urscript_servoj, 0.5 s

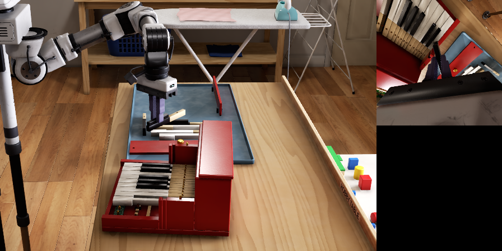R joints -16 112 84 97 68 92 -131, 647 -293 184, 0 0 -100, -74 67 0, 10. Torso joints 600. Base. Camera 654 -1842 843, 5 91 -40, 100 -5 1
servoj([-0.2817, 1.9571, 1.4742, 1.7016, 1.1797, 1.6124, -2.2840])
rq_move(232)
set_torso([0.600])
set_base([0.000, 0.000, 0.0000])

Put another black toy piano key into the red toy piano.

servoj([0.0224, 1.8442, 1.5228, 1.6088, 1.2922, 1.6058, -1.7651])
rq_move(240)
